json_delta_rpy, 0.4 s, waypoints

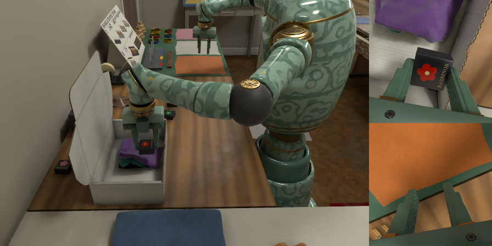R 418 -368 113, 0 -1 -100, -100 1 0, 35. L 468 434 118, 0 -1 -100, -97 -25 1, 44. Base. Camera 224 1051 648, 17 -81 -57, -98 -20 0

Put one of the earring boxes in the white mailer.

{"right": {"position": {"x": 0.3, "y": -0.1, "z": -0.2}}, "left": {"position": {"x": -1.6, "y": 14.0, "z": -68.3}, "rotation": {"roll": 0.5, "pitch": 0.1, "yaw": -1.5}, "grip": 0.38}, "base": {"forward": 0.0, "left": -0.1, "turn_left": 0.0}}
